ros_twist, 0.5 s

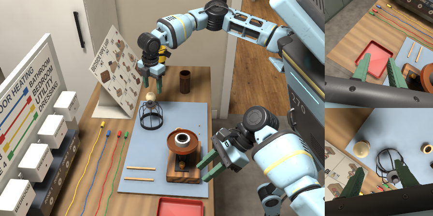R 583 -361 158, -1 2 -100, -64 77 2, 64. L 506 177 239, 70 7 -71, 9 -100 0, 35. Base. Camera 680 700 927, -10 -76 -64, -99 16 -4

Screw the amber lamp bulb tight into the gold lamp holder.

right_twist: {linear: {x: 0.013, y: -0.089, z: -0.077}, angular: {x: 0.00, y: 0.00, z: 0.52}}
right_gripper: {position: 0.064}
left_twist: {linear: {x: 0.000, y: 0.000, z: 0.000}, angular: {x: 0.00, y: 0.00, z: 0.00}}
left_gripper: {position: 0.035}
cmd_vel: {linear: {x: 0.000, y: 0.000}, angular: {z: 0.000}}
